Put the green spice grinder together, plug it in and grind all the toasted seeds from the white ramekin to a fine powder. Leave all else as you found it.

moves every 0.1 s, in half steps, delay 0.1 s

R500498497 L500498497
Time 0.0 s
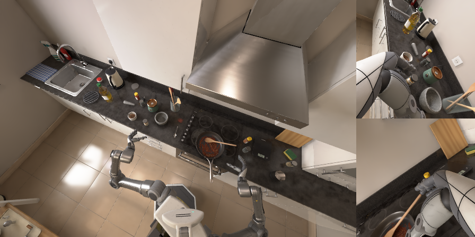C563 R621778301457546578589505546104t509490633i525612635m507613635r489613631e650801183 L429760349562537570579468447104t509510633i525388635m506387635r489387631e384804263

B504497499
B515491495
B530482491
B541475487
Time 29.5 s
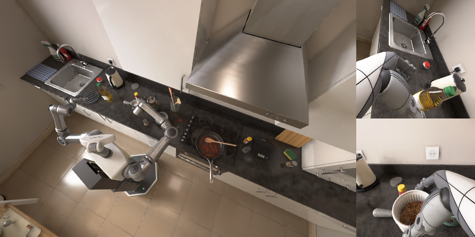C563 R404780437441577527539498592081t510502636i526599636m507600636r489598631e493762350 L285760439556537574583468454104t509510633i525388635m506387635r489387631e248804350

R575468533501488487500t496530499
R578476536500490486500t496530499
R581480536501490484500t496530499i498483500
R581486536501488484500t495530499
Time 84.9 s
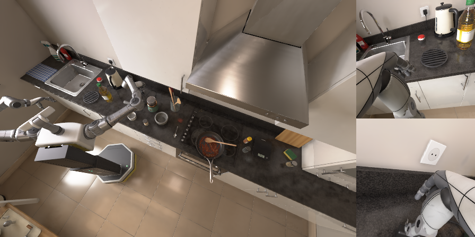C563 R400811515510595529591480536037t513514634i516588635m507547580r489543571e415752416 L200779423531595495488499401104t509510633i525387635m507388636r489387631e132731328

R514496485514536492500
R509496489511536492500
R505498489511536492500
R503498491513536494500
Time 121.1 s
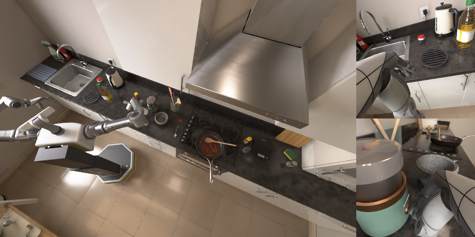C563 R428823441522586545590500457000t522547587i520544631m506547581r489543572e428733368 L200779423531595495488499401104t509510633i525387635m507388636r489387631e132731329

hold
hold
hold
hold
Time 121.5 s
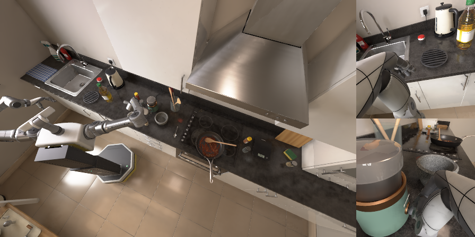C563 R428823441522586545590500457000t522547587i520544631m506547581r489543572e428733368 L200779423531595495488499401104t509510633i525387635m507388636r489387631e132731329

hold
hold
hold
hold
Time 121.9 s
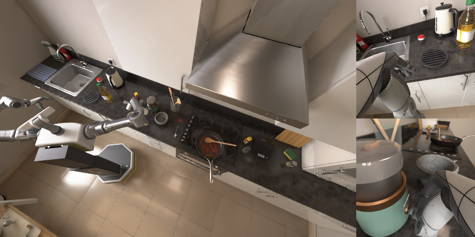C563 R428823441522586545590500457000t522547587i520543631m506547581r489543572e428733368 L200779423531595495488499401104t509510633i525387635m507388636r489387631e132731329

hold
hold
hold
hold
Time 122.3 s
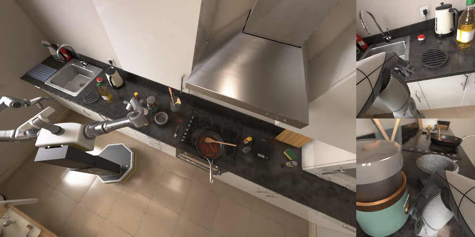C563 R428823441522586545590500457000t522547587i520543631m506547581r489543572e428733368 L200779423531595495488499401104t509510633i525387635m507388636r489387631e132731329

hold
hold
hold
hold
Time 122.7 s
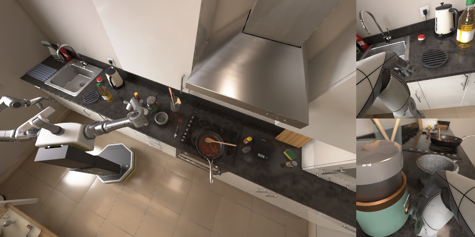C563 R428823441522586545590500457000t522547587i520543631m506547581r489543572e428733368 L200779423531595495488499401104t509510633i525387635m507388636r489387631e132731329

hold
hold
hold
hold
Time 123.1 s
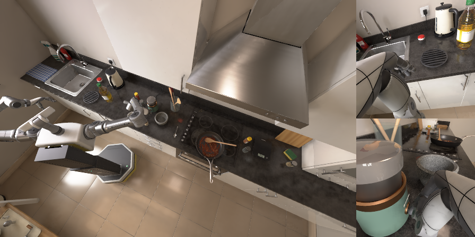C563 R428823441522586545590500457000t522547587i520543631m506547581r489543572e428733368 L200779423531595495488499401104t509510633i525387635m507388636r489387631e132731329

hold
hold
hold
R501500502i500499499
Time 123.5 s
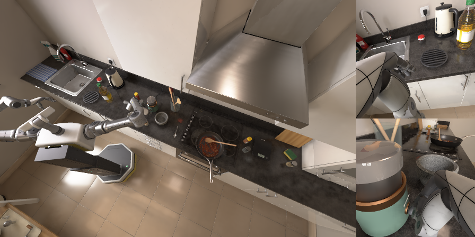C563 R428823441522586545590500457000t522547587i520543631m506547581r489543572e428733368 L200779423531595495488499401104t509510633i525387635m507388636r489387631e132731329

hold
R501498502
Ri500498500
hold
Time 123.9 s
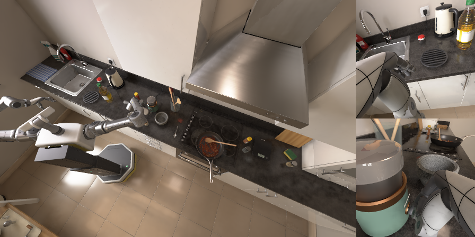C563 R428823441522587545590500457000t522547587i520543630m506547581r489543572e428733369 L200779423531595495488499401104t509510633i525387635m507388636r489387631e132731329

Ri500498499
Ri501498499
Ri500498499
Ri500499500
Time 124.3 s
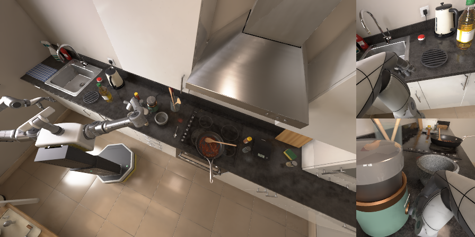C563 R428823441522587545590500457000t522547587i521543631m506547581r489543572e428733369 L200779423531595495488499401104t509510633i525387635m507388636r489387631e132731329

Ri500500499
Ri500499499
Ri500500499
Ri500501501
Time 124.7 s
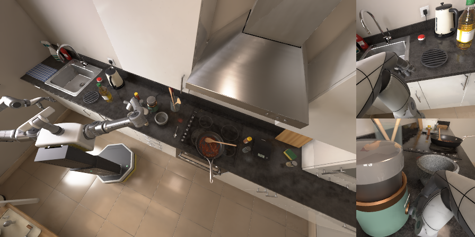C563 R428823441522587545590500457000t522547587i520543631m506547581r489543572e428733369 L200779423531595495488499401104t509510633i525387635m507388636r489387631e132731329

hold
hold
Ri500501500
hold
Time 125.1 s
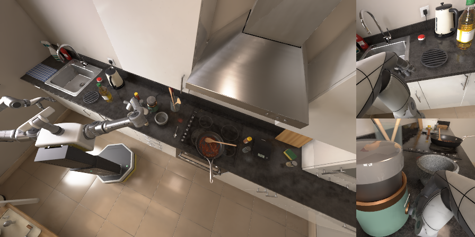C563 R428823441522587545590500457000t522547587i520543631m506547581r489543572e428733369 L200779423531595495488499401104t509510633i525387635m507388636r489387631e132731329

Ri499502500
hold
hold
Ri500501501
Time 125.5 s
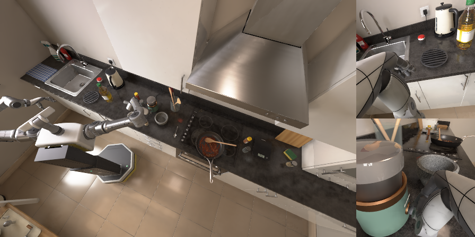C563 R428823441522587545590500457000t522547587i520544630m506547581r489543572e428733369 L200779423531595495488499401104t509510633i525387635m507388636r489387631e132731329

hold
Ri500499500
hold
hold
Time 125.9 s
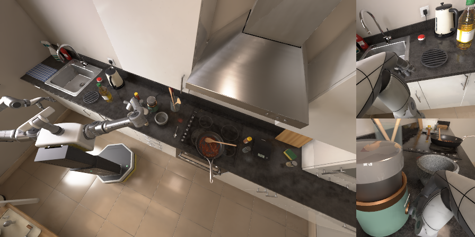C563 R428823441522587545590500457000t522547587i520543631m506547581r489543572e428733369 L200779423531595495488499401104t509510633i525387635m507388636r489387631e132731329

hold
hold
hold
hold
